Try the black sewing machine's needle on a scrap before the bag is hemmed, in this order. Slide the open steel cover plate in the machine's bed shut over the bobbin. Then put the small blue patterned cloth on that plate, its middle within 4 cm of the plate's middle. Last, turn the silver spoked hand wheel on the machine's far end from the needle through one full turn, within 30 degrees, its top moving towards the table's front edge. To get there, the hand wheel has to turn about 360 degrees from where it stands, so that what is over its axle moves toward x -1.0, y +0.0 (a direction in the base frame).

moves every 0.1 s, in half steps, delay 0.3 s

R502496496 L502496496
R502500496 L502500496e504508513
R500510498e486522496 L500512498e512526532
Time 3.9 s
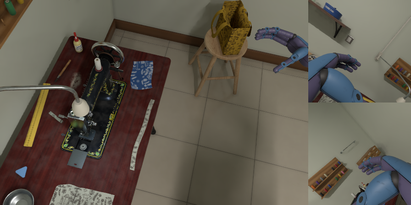C561 R594669392402500481481495598116t515473639i523611642m506611642r489611637e709770335 L490662235472515595596504528116t515527639i523389642m506389642r489389637e548767143

R500522498e478540497 L500526498e515544544
R500534498e478550497 L500538498e514556548
R502544498e483556494 L502546498e516562546
R502550496e485558490 L502550496e519564543
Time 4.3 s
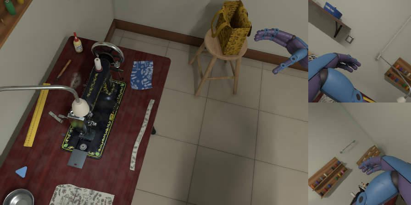C561 R594671392402500481481495598116t515473639i523611642m506611642r489611637e708771335 L490664235472515595596504528116t515527639i523389642m506389642r489389637e549769146

R502546496e489554493 L500546496e514560536
R500538496e490548499 L500540496e506552531
R500538496e492546497 L500540496e507550529
R500540496e492546497 L502542498e507550527
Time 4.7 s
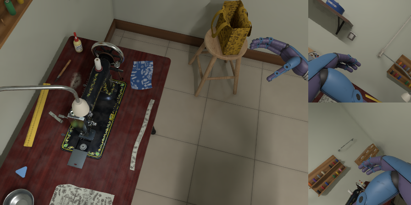C561 R594682392402500481481495598116t515473639i523611642m506611642r489611637e704783333 L490675235472515595596504528116t515527639i523389642m506389642r489389637e553782155

R502540498e494546499 L502540498e505548527
R502538498e494544501 L502538496e501548526
R502538498500500500500e494546499 L502540496e503548529
R500538496e494546499 L500540498e503548529
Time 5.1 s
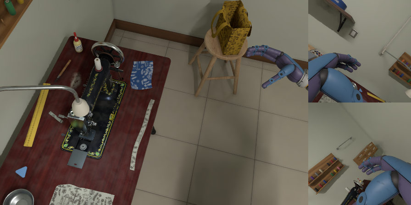C561 R593692392402500481481495598116t515473639i523611642m506611642r489611637e703793332 L490685236472515595596504528116t515527639i523389642m506389642r489389637e555793161

R502538496e494546497 L500538498e502548531
R502536496e494544499 L502536496e500546530
R502534498e494544501 L504534497e500544534
R502526496e493540507 L504528499e493540539
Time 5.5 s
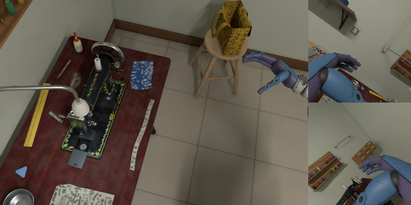C561 R593701392402500481481495598116t515473639i523611642m506611642r489611637e701803332 L489694236472515595596504528116t515527639i523389642m506389642r489389637e555804166

R502516496e493532509 L502516498e493528539
Re492516503 L502500496e498512532
R502494496 Le506502517
hold
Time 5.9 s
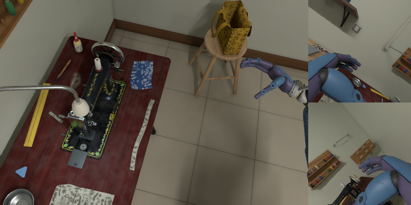C561 R594709392402500482482495598116t515473639i523611642m506611642r489611637e700813333 L490702236472515595596504528116t515527639i523389642m506389642r489389637e555813173

hold
hold
R478506501t500501501i500499500m500498500r500499500
R453514504500502498500t500506502i500497501r500495500
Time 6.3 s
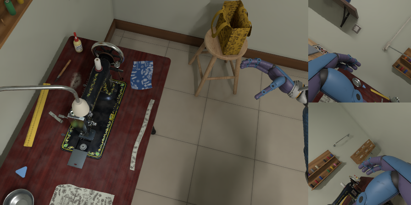C561 R594708392402500481481495598116t515473639i523611642m506611642r489611637e699814334 L490701235472515595596504528116t515527639i523389642m506389642r489389637e554814178

R429524501499506494500t500501500i500499500m500499500r500499500
R414530495499508490500t499500500i500496500m500496500r500497500
R405532486499508490500t500502501m500495500r500496500
R402534478497510488500t500506502i500496500m500495500r500495500
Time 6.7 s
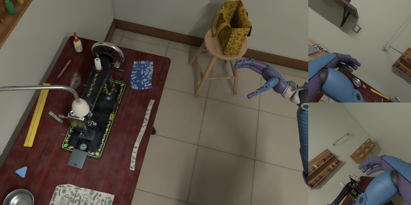C561 R587711393402501482482495598116t515478640i523609643m506609642r489608637e697815335 L490701235472515595596504528116t515527639i523389642m506389642r489389637e554814178

R403536472497512488500t500506501i500496500m500495500r500495500
R405536468498512486500t500505500i500496500m500495500r500495500
R406536462498512486500t500504500i500496500m500495500r500495500
R406534458498512484500t500505500i500496500m500495500r500495500e425508507
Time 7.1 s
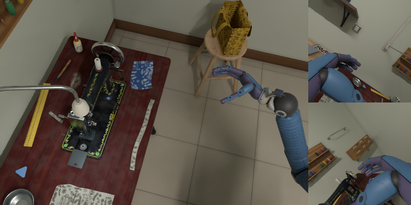C561 R566719391401509489489498599109t515481641i523605642m506604642r490604637e685816339 L490701235472515595596504528116t515527639i523389642m506389642r489389637e554814178

R407534456498512484500t500504503i500496500m500495500r500495500e421506506
R409534457498512484500t500504500i500495500m500495500r500495500e417504504
R409534453498514484500t500502501i500496500m500495500r500495500e412504497
R409532453498514484500i500495500m500495500r500495500e408502495
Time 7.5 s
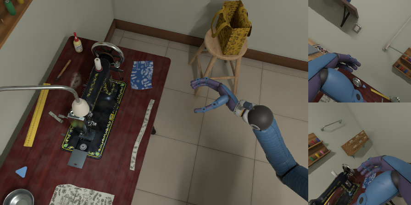C561 R545728383402519498498500600097t515487642i523599642m506598642r490598637e668819340 L490701235472515595596504528116t515527639i523389642m506389642r489389637e554814178

R409534451496514481500t500503499i500496500m500495500r500495500e405500488
R410536449496512481500t500506499i500494500m500495500r500495500e405500484
R412532449498512484500t500508499m500495500r500495500e406498478
R412536449496514483500t500509499i500495500m500495500r500495500e407498472
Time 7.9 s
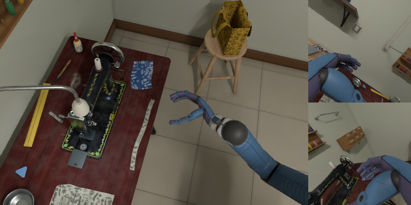C561 R525737374405531507508502600088t515489643i523594642m506591642r490592637e649820340 L490701235472515595596504528116t515527639i523389642m506389642r489389637e554814178

R410534449496514483500t500509500i500495500m500495500r500495500e407492470
R410534447498512484500t500504500i500494500m500495500r500495500e409490467
R412534447498512484500t500504500i500495500m500495500r500495500e412490463
R412534447498512484500t500504500i500495500m500495500r500495500e414488459
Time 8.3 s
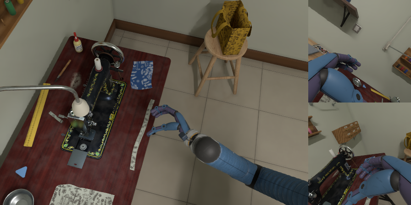C561 R506746364411543516519503598073t515498643i523587642m506585642r490585637e628819335 L490701235472515595596504528116t515527639i523389642m506389642r489389637e554814178

R410534449498510486500t500505501i500495500m500495500r500496500e419486458
R410536449497510488500i500495500r500497500e423484456
R409536451497510488500t500506501e425482455
R411534453497510488500t500513502i500494499m500497499e427478455
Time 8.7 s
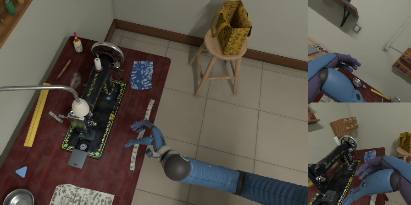C561 R487755354419553523528502596060t515504643i523581642m506579642r490579637e609817328 L490701235472515595596504528116t515527639i523389642m506389642r489389637e554814178

R413534455497508490500t500501500i500498500m500499500e433478455
R418532460499506492500t500496499i501500500m500501500e440478460
R437522470499504496500i500502500e455482470
R458514481498502498500i500501500m500501500
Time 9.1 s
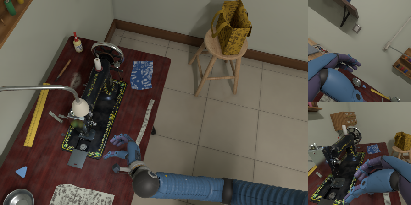C561 R467764344426561528536500593046t515514645i523574642m506575642r490577637e593813318 L490701235472515595596504528116t515527639i523389642m506389642r489389637e554814178

R481506490
R495498495
hold
hold
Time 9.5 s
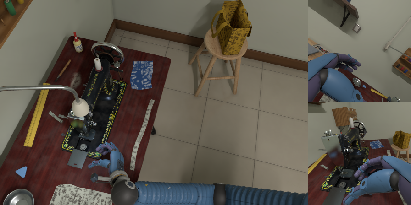C561 R455769338429564530538500592054t515507644i523576642m506576642r490577637e583809312 L490701235472515595596504528116t515527639i523389642m506389642r489389637e554814178

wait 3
R504494499
hold
hold
R502496500
hold
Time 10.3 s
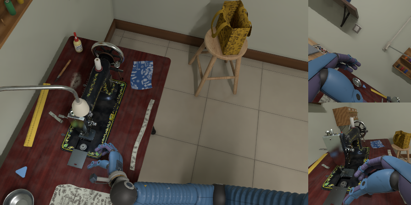C561 R455769338429564529538500592054t515507644i523576642m506576642r490577637e582809311 L490701235472515595596504528116t515527639i523389642m506389642r489389637e554814178

R494498497
R473504491
R447512485
R424522481e456472479
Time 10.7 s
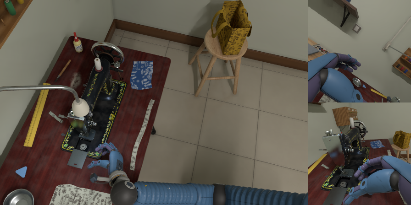C561 R455769338429564529538500592054t515507644i523576642m506576642r490577637e582809311 L490701235472515595596504528116t515527639i523389642m506389642r489389637e554814178

R410526477e447464475
R406524476e443460471
R418528478500500500500e449464472
R441530485e466476480
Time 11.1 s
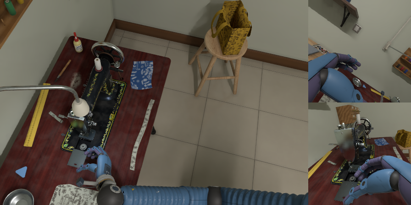C561 R442773335429564529538500592054t515507644i523576642m506576642r490577637e576805308 L490701235472515595596504528116t515527639i523389642m506389642r489389637e554814178

R468530494e486488496
R491524507e501494524
R505516523e509496541
R512506536e511498538
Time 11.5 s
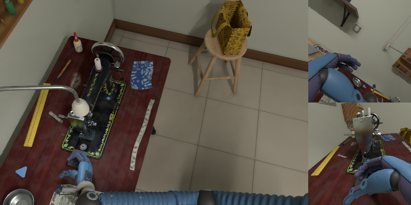C561 R426780332430564530539500592054t515507644i523576642m506576642r490577637e566798302 L490702235472515595596504528116t515527639i523389642m506389642r489389637e554814178

R513502542500500500500e511500528
R513500542r499503501e510500529
R510500535r499504501e510494537
R507500525e508490537
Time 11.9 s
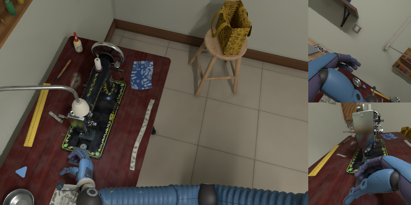C561 R427783337429564530539500592054t515507644i523576642m506576642r490574637e568797309 L490701235472515595596504528116t515527639i523389642m506389642r489389637e554814178

R506500515r499505502e505492527
R505500509r499504502e502496514
R503502506r498504502
R501502504
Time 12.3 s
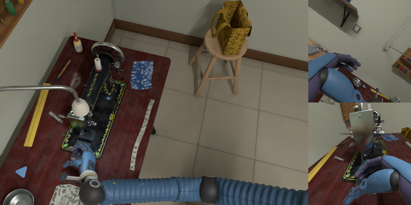C561 R428783343429564530539499592054t515507644i523576642m506576642r490575637e570796316 L490701235472515595596504528116t515527639i523389642m506389642r489389637e554814178

R502502502
R501502504r498504501
R503502504
R503502504
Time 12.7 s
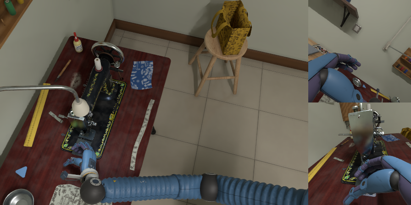C561 R429783345429564530539499592054t515507644i523576642m506576642r490576637e570796319 L490701235472515595596504528116t515527639i523389642m506389642r489389637e554814178

hold
R502502502
R503502504
R503502504r498502501
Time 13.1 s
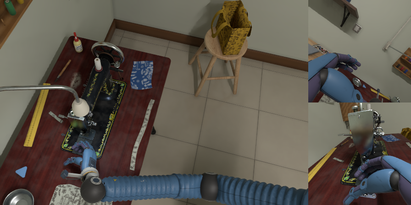C561 R429783345429564530539499592054t515507644i523576642m506576642r490577637e570796319 L490701235472515595596504528116t515527639i523389642m506389642r489389637e554814178

R503502504
R503502504
R503502504
R503502504r499505501
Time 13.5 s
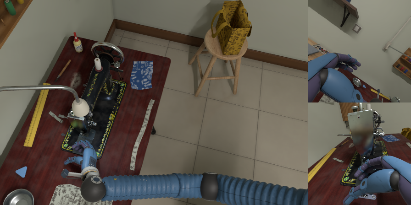C561 R429783346429564530539499592054t515507644i523576642m506576642r489576637e571796319 L490701235472515595596504528116t515527639i523389642m506389642r489389637e554814178

R503502504
Rr499507502
Rr499508502
R502502502
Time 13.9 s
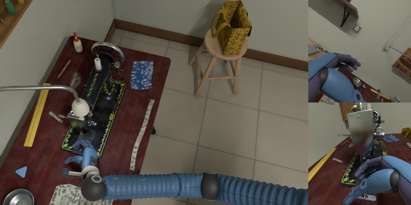C561 R429783347429564530539499592054t515507644i523576642m506576642r489574637e571796320 L490701235472515595596504528116t515527639i523389642m506389642r489389637e554814178

Rr499509502
R510500501
R533492496r499510502
R557482493
R582470492r499504500e548530522
R597460496r500497499e555530529
R604458505r501494499e561530532
